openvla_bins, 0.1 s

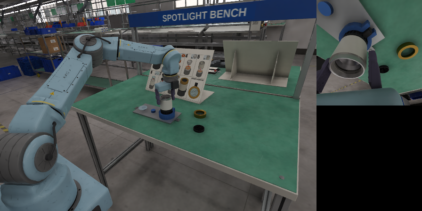R 66 -38 847, 9 89 45, 87 -28 39, 69. Base. Camera 457, -8 -89 -46

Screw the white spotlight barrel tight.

124 126 132 124 91 111 245 128 128 128
